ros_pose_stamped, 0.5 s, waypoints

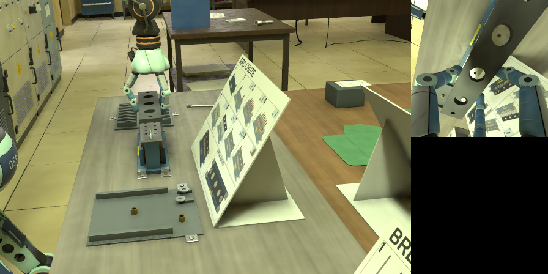R 465 -73 160, 1 -1 -100, 100 0 1, 66, tips 0 -44 147, 33 21 146, -33 21 146. Base. Camera 448 -1238 530, 12 92 -37, 99 -14 -3
pose: {position: {x: 0.4645, y: -0.0734, z: 0.1601}, orientation: {x: 0.708, y: 0.706, z: -0.002, w: 0.006}}
gripper: {position: 0.0663}
thumb: {thumb_x: 0.0000, thumb_y: -0.0443, thumb_z: 0.1470}
index: {index_x: 0.0334, index_y: 0.0212, index_z: 0.1458}
middle: {middle_x: -0.0334, middle_y: 0.0214, middle_z: 0.1459}
base: {forward: 0.0000, left: 0.0000, turn_left: 0.000}

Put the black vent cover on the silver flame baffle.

pose: {position: {x: 0.4656, y: -0.0247, z: 0.1414}, orientation: {x: 0.708, y: 0.707, z: 0.001, w: 0.003}}
gripper: {position: 0.0516}
thumb: {thumb_x: 0.0000, thumb_y: -0.0352, thumb_z: 0.1457}
index: {index_x: 0.0314, index_y: 0.0162, index_z: 0.1448}
middle: {middle_x: -0.0314, middle_y: 0.0143, middle_z: 0.1449}
base: {forward: -0.0001, left: 0.0000, turn_left: 0.000}
